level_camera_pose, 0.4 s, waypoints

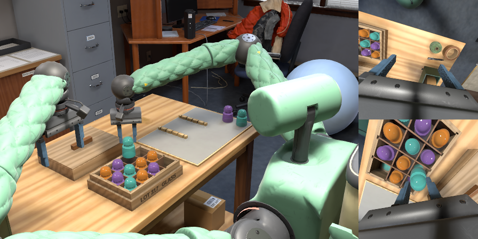R -204 735 1362, 0 100 0, -99 0 -13, 40. L -321 558 966, 0 100 0, -58 0 -81, 110. Base. Camera 883, -1 43 90, 100 2 0
R449684591500600500401500487040 L420639491500600500442500419110 B500500500

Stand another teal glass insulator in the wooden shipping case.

R449687591500600500401500487000
